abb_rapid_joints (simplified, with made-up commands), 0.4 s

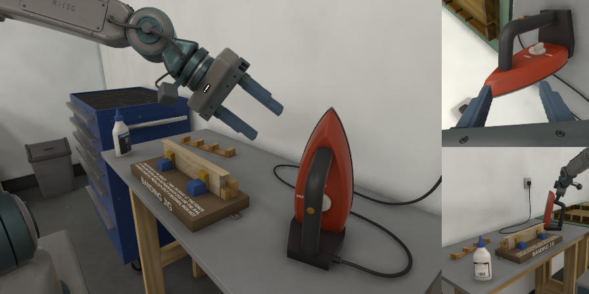R joints 78 -28 51 127 9 21 -52, 476 -159 249, 57 -54 -61, -16 66 -73, 60. Torso joints 401. Base. Camera 158 -468 364, 56 75 -34, 80 -60 -2
MoveAbsJ [78.3,-28.1,51.3,126.9,9.5,21.1,-52.0], v10, fine, tool0;
g_MoveTo 59.6;
Set_torso [400.5];
Set_base [0.0,0.0,0.0];

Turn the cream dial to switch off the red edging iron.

MoveAbsJ [73.3,-31.3,43.8,120.9,10.3,31.3,-54.4], v200, fine, tool0;
